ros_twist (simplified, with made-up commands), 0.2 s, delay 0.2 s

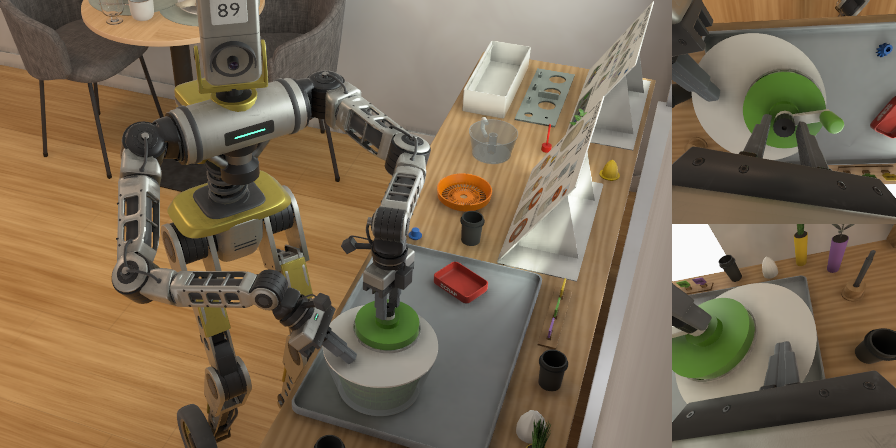R 605 -37 140, 53 53 -66, 72 -70 1, 0. L 566 76 187, 1 0 -100, -40 92 -1, 36. Base. Camera 1714 -675 1461, -69 38 -61, 49 87 -1

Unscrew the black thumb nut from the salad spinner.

right_twist: {linear: {x: 0.000, y: 0.000, z: 0.000}, angular: {x: 0.00, y: 0.00, z: 0.00}}
right_gripper: {position: 0.000}
left_twist: {linear: {x: 0.002, y: -0.003, z: 0.003}, angular: {x: 0.04, y: -0.01, z: -0.18}}
left_gripper: {position: 0.000}
cmd_vel: {linear: {x: 0.000, y: 0.000}, angular: {z: 0.00}}
